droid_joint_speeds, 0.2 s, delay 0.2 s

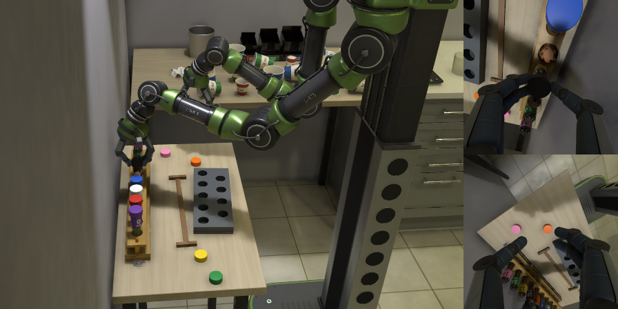R joints 8 -6 130 -12 -86 -165, 446 -297 1072, 0 0 -100, -90 44 0, 43, tips 0 -31 146, 12 30 146, -12 30 146. L joints -29 34 68 -24 -72 -140, 650 -55 1025, -4 0 -100, 99 17 -4, 27, tips 0 21 144, 12 -22 146, -12 -23 146. Torso joints 771. Base. Camera 591 1386 1984, -14 -83 -54, -99 13 4

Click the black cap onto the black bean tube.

[0.00, 0.02, -0.03, 0.00, 0.00, 0.00, 0.65, 0.000, 0.000, 0.000, 0.000, 0.000, 0.000, 0.000, 0.000, 0.000, 0.01, 0.02, -0.16, -0.02, 0.13, 0.06, 0.91, 0.000, 0.000, 0.000, 0.000, 0.000, 0.000, 0.000, 0.000, 0.000, -0.001, 0.000, 0.000, 0.00]
